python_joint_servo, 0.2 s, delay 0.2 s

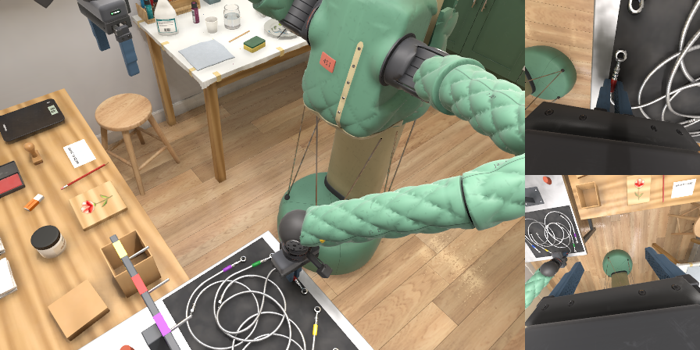R joints 131 28 -106 85 -56 97 -126, 777 -87 513, 0 0 -100, 0 -100 0, 110. L joints -54 131 32 121 96 -54 -41, 647 315 12, 0 0 -100, 99 -17 0, 9. Torso joints 579. Camera 1014 601 915, -45 -49 -75, -74 67 0
right.servo_j([2.283, 0.497, -1.855, 1.489, -0.970, 1.701, -2.198])
right.gripper.move(0.110)
left.servo_j([-0.946, 2.291, 0.554, 2.106, 1.681, -0.936, -0.723])
left.gripper.move(0.009)
torso.move(0.579)

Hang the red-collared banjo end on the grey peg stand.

right.servo_j([2.284, 0.498, -1.855, 1.491, -0.970, 1.701, -2.197])
left.servo_j([-0.870, 2.258, 0.555, 2.130, 1.702, -0.973, -0.742])
left.gripper.move(0.000)
